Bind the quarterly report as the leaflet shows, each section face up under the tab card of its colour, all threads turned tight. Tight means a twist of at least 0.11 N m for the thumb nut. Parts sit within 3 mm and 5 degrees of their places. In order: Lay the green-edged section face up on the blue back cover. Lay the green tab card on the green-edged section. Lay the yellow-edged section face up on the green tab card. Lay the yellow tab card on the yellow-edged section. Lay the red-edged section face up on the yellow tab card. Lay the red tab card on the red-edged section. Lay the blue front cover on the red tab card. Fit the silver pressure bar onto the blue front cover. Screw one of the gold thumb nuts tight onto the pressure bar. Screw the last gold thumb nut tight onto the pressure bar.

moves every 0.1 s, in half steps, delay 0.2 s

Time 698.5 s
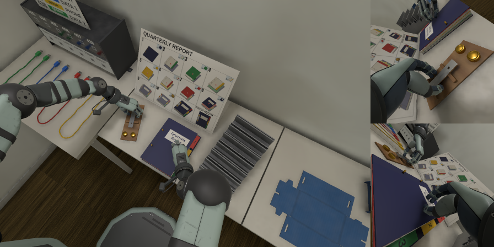C566 R487705310491589544485455588014t514528603i520555606m505555605r492533556e507608260 L436708355500600500401500513029t512481604i520440605m505440605r491466556e390613314

Rt497465501
hold
Rt497466501 L505500497
hold
Rt497467500
L501498498
hold
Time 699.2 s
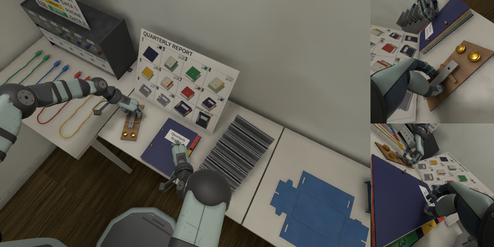C566 R487705310491589544485455588014t514528603i520555606m505555605r492533556e507608259 L437708355500600500401500513029t512481604i520440605m505440605r491466556e391613314

Rt497469502 L501500498
L503504497
R501522490 L506508496
Rt496470502 L505508497
L502506501
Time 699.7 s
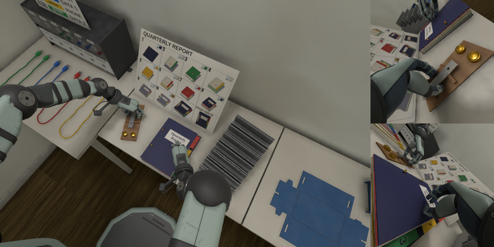C566 R487705309491589544485455588015t514527602i520555606m505555605r492533556e507608259 L437709355500600500401500513029t512481604i520440605m505440605r491466556e391613314

L500506500
L501500498
Rt496469501
hold
hold
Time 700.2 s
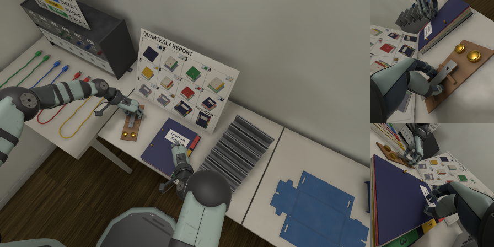C566 R487705309491589544485455588015t513528603i520555606m505555605r492533556e507608259 L437709355500600500401500513029t512481604i520440605m505440605r491466556e391615313

Rt496469502
hold
hold
L500494500
Rt497469502 L501488498m500501500
L503490499
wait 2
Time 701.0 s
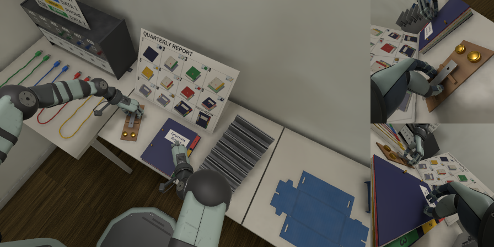C566 R486705309491589544485455588015t513527602i520555606m505555605r492533556e507608260 L437708355500600500401500513029t512481604i520440605m505440605r491466556e391613314

hold
Lm500499500
Rt496468501 L503500499
hold
R503522492
hold
Rt496468502
Lt500499500i500502500m500501500
Rt496468501 Lt500495500i500505500m500505500
Li500505500
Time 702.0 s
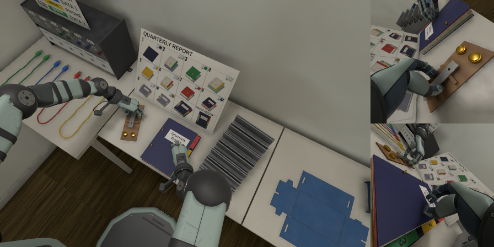C566 R487704309491589544485455588016t513527603i520555606m505555605r492533556e507608260 L437708355500600500401500513029t512481604i520440605m505439605r491466556e391613314

R503524492 Lt500496500i500505500m500505500
R503522491 Lt500496500i500505500m500505500
Rt496468500 Li500505500m500505500
Lt500501500i500501500m500505500
Lt501493498i499504499m500503499r500500499
